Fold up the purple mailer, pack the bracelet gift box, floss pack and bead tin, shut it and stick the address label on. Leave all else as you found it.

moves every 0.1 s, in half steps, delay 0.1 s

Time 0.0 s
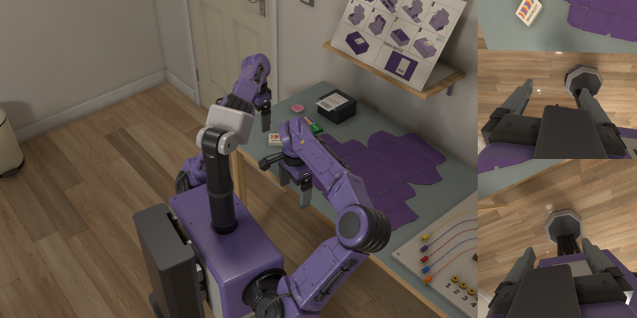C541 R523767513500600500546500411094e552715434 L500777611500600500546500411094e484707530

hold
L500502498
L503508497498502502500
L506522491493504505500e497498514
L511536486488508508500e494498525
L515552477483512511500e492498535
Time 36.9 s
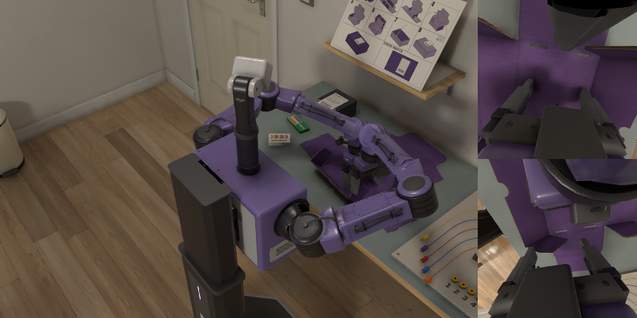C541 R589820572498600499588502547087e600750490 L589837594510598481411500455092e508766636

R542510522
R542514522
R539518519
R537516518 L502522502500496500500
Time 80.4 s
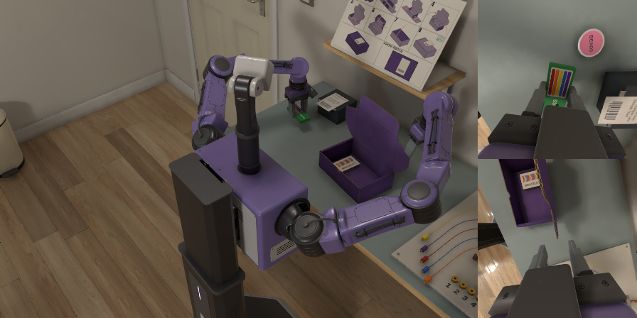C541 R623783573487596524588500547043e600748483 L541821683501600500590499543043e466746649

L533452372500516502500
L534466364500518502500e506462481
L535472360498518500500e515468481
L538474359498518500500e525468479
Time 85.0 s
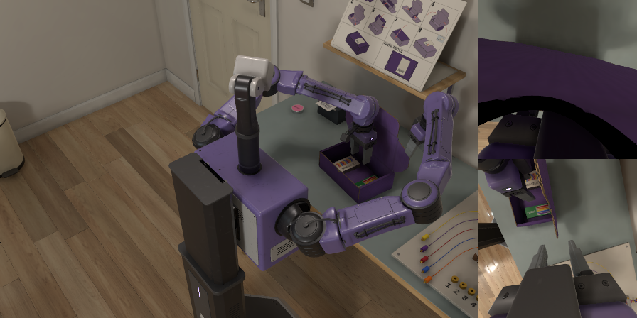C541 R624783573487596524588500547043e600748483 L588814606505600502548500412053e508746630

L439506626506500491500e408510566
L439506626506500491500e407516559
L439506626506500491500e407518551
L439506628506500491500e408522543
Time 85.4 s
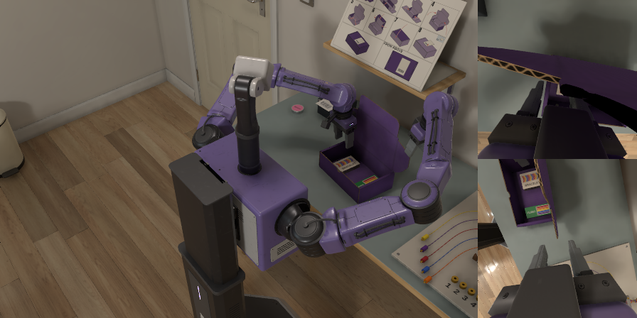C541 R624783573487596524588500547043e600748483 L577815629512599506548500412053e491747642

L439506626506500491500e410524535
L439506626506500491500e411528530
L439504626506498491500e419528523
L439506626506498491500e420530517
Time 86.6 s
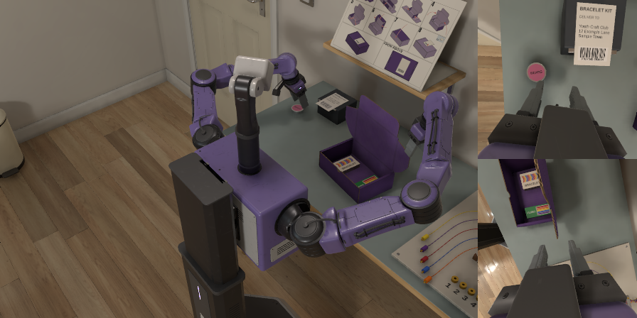C541 R624783573487596524588500547043e600748483 L544818699530594516548500412053e452762653

L473560557503498495500
L488552526
L496526509502500498500
L500504500502500500500
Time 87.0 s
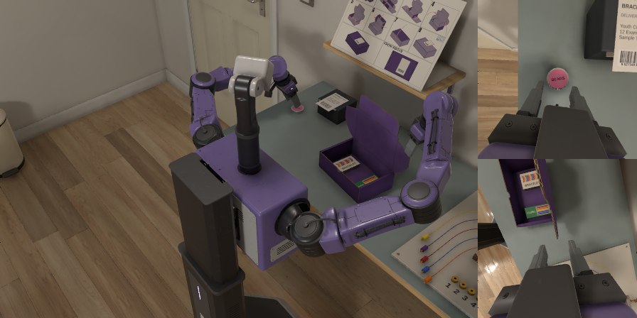C541 R624783573487596524588500547043e600748483 L539827709533593518548499412053e451765653

hold
hold
L502500498500500500521
L506504501
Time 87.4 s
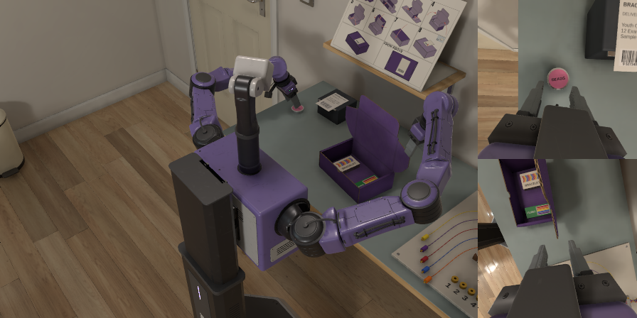C541 R623783573487596524588500547043e600748483 L538827709533593518548500412053e451765653

L512522503
L517542508
L519552508
L518546510
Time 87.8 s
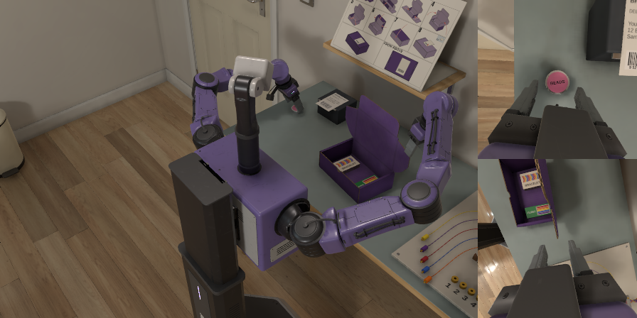C541 R623783573487596524588500547043e600748483 L541832710533593518548500412074e454766653

L511528505
hold
hold
hold
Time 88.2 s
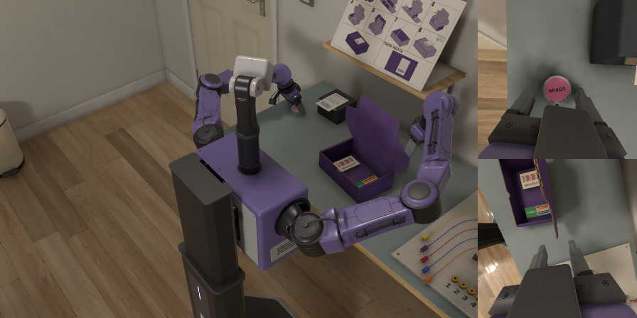C541 R624783573487596524588500547043e600748483 L543837711533593518548500412074e458767654

hold
L500500500500500500470
hold
hold
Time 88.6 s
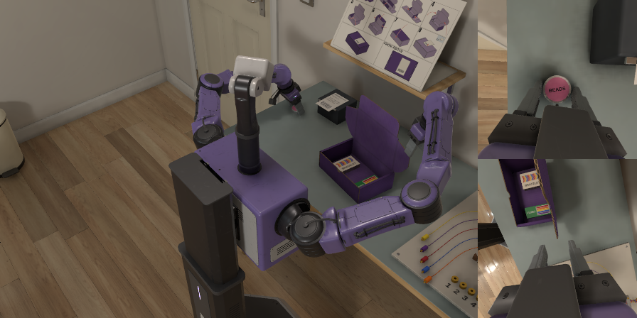C541 R624783573487596524588500547043e600748483 L543837711533593518548500412052e457767654

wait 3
L500492500500500500490
L500460500
L500418498500502500500e486482497
L500384484500508500500e477474495
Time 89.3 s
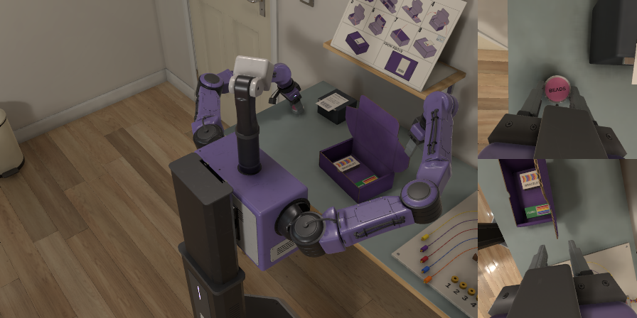C541 R624783573487596524588500547043e600748483 L543835711533593518548500412052e457767654

L498372461500520500500e472474496
L495386423500540500500
L494410388500558502500
L493434365498572502500
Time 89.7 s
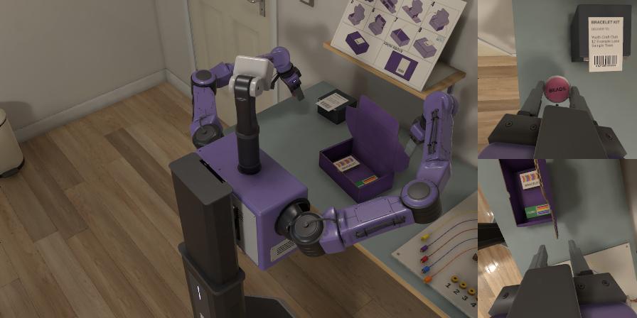C541 R624783573487596524588500547043e600748483 L542813704535592515538500407052e451762653

L496446354498578502500
L505460349498578502500
L518470346498574502500
L537486351498566502500e520496504
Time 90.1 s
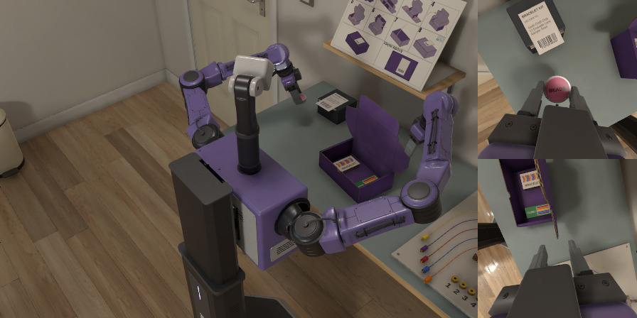C541 R623783573487596524588500547043e600748483 L542802679538593498493501400052e443762651

L553498354498560500500e541490507
L568514361498552500500e559488509
L577520367498548500500
L582524371500544500500
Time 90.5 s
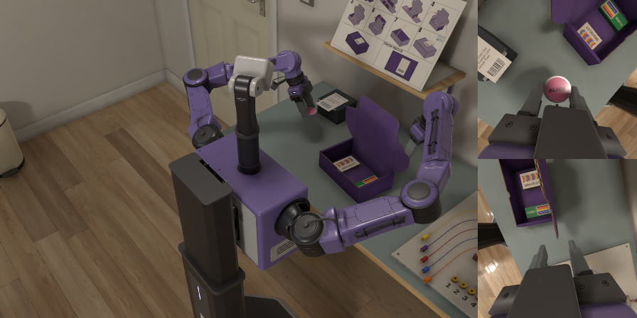C541 R623783573487596524588500547043e600748483 L550801653534593484456500410052e449760652

L582524371500542500500
L582526371498542500500e606492495
L582526371498542500500e611498488
L582526371498544498500e615502480
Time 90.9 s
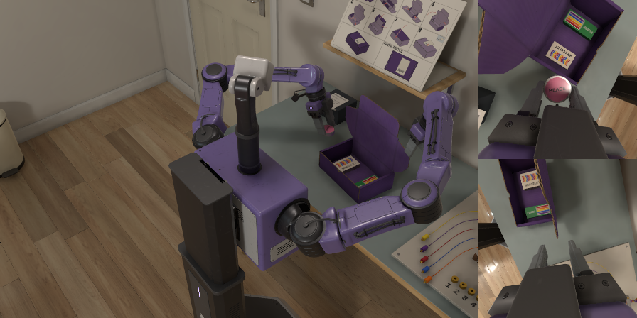C541 R623783573487596524588500547043e600748483 L565806629527593475433500426052e466756652

L579526374498542498500e617504471
L569536390498536498500e603516470
L554544414500528498500
L534536448500516498500
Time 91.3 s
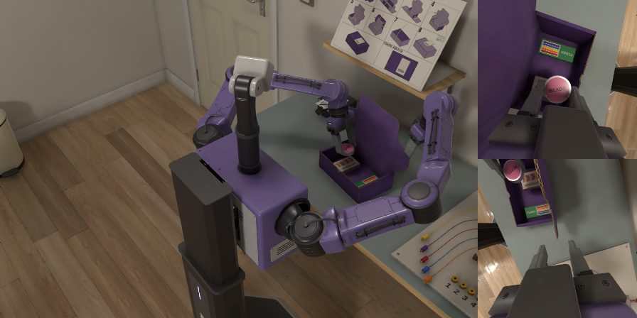C541 R624783573487596524588500547043e600748483 L579811607520593469416499446052e487757647

hold
L503504495
hold
hold
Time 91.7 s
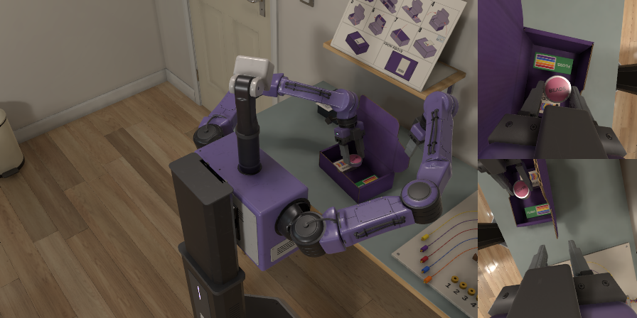C541 R624783573487596524588500547043e600748483 L583815601518593468412500452052e494759645

L500534500
L500566500
L500590500
L500588500e508544502
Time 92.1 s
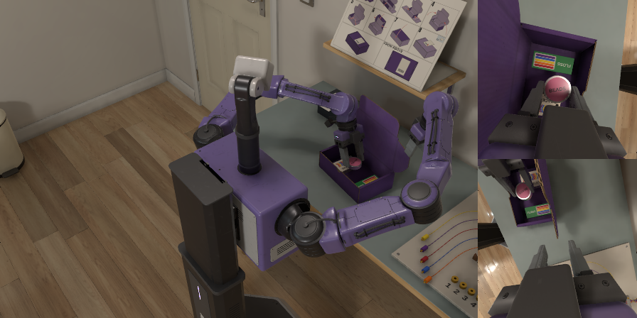C541 R623783573487596524588500547043e600748483 L583821601518593468413500452052e494761645

L500572500
L498552500
L500526500
hold
